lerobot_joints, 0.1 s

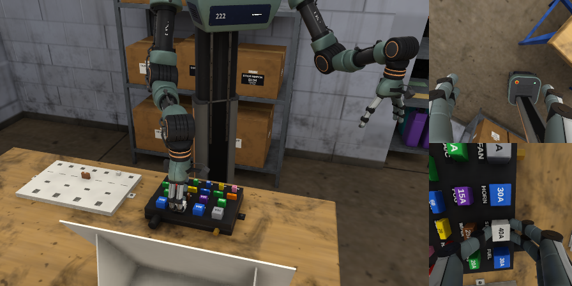R joints 17 12 73 9 -86 30, 522 -335 46, 7 -4 -100, 83 -55 8, 24, tips 0 -20 145, 12 21 146, -12 20 147. L joints 22 20 93 20 -115 91, 512 352 204, 0 0 -100, 0 -100 0, 126, tips 0 75 145, 12 -74 147, -12 -74 147. Torso joints 916. Base. Camera 1287 -516 678, -82 30 -48, 34 94 1
{"right_j1.pos": 16.7, "right_j2.pos": 11.5, "right_j3.pos": 73.5, "right_j4.pos": 8.9, "right_j5.pos": -86.3, "right_j6.pos": 30.2, "right_grip.pos": 19, "right_thumb_x.pos": 0.0, "right_thumb_y.pos": -20.3, "right_thumb_z.pos": 144.8, "right_index_x.pos": 11.5, "right_index_y.pos": 20.9, "right_index_z.pos": 145.8, "right_middle_x.pos": -11.5, "right_middle_y.pos": 20.1, "right_middle_z.pos": 146.5, "left_j1.pos": 22.3, "left_j2.pos": 19.9, "left_j3.pos": 92.8, "left_j4.pos": 20.4, "left_j5.pos": -114.9, "left_j6.pos": 91.0, "left_grip.pos": 100, "left_thumb_x.pos": 0.0, "left_thumb_y.pos": 75.1, "left_thumb_z.pos": 145.4, "left_index_x.pos": 11.5, "left_index_y.pos": -74.1, "left_index_z.pos": 146.5, "left_middle_x.pos": -11.5, "left_middle_y.pos": -74.1, "left_middle_z.pos": 146.5, "t1.pos": 915.8, "forward.pos": 0.0, "left.pos": 0.0, "turn_left.pos": 0.0}

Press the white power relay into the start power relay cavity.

{"right_j1.pos": 16.4, "right_j2.pos": 11.6, "right_j3.pos": 74.5, "right_j4.pos": 9.0, "right_j5.pos": -87.2, "right_j6.pos": 30.4, "right_grip.pos": 21, "right_thumb_x.pos": 0.0, "right_thumb_y.pos": -22.3, "right_thumb_z.pos": 144.8, "right_index_x.pos": 11.5, "right_index_y.pos": 22.9, "right_index_z.pos": 145.8, "right_middle_x.pos": -11.5, "right_middle_y.pos": 22.1, "right_middle_z.pos": 146.5, "left_j1.pos": 22.1, "left_j2.pos": 20.1, "left_j3.pos": 93.1, "left_j4.pos": 20.7, "left_j5.pos": -115.0, "left_j6.pos": 91.2, "left_grip.pos": 100, "left_thumb_x.pos": 0.0, "left_thumb_y.pos": 75.2, "left_thumb_z.pos": 145.4, "left_index_x.pos": 11.5, "left_index_y.pos": -74.1, "left_index_z.pos": 146.5, "left_middle_x.pos": -11.5, "left_middle_y.pos": -74.1, "left_middle_z.pos": 146.5, "t1.pos": 915.8, "forward.pos": 0.1, "left.pos": 0.0, "turn_left.pos": 0.0}
